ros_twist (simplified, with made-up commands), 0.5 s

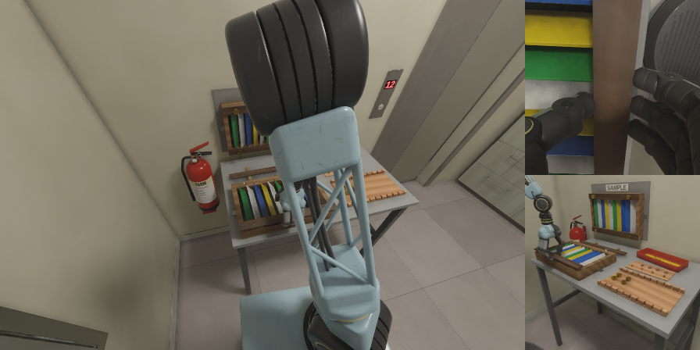R 479 11 79, 0 0 -100, -100 -10 0, 33, tips 0 -29 176, 30 27 178, 0 27 178, -30 28 178. Base. Camera 21 191 795, 71 -10 -70, -15 -99 0

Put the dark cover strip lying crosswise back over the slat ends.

twist: {linear: {x: 0.000, y: -0.001, z: -0.018}, angular: {x: 0.00, y: 0.00, z: 0.00}}
gripper: {position: 0.018}
thumb: {thumb_x: 0.000, thumb_y: 0.000, thumb_z: 0.000}
index: {index_x: 0.000, index_y: 0.000, index_z: 0.000}
middle: {middle_x: 0.000, middle_y: 0.000, middle_z: 0.000}
ring: {ring_x: 0.000, ring_y: 0.000, ring_z: 0.000}
cmd_vel: {linear: {x: 0.000, y: 0.000}, angular: {z: 0.000}}
